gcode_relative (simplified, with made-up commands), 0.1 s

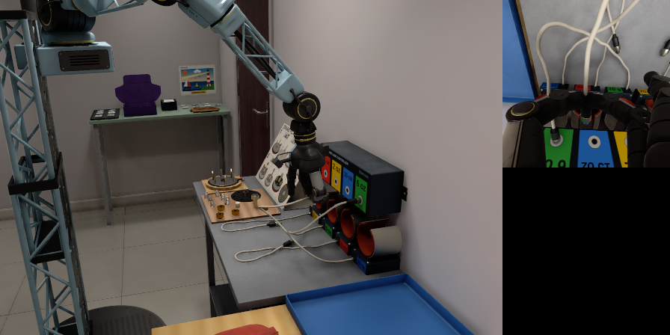R 660 -494 179, 14 0 -99, 7 100 1, 0, tips 0 -12 158, 30 93 177, 0 7 160, -30 93 177. Camera 98 -1534 668, 32 89 -32, 94 -35 -2

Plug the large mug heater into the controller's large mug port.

G91 G1 X17.1 Y6.5 Z-1.0
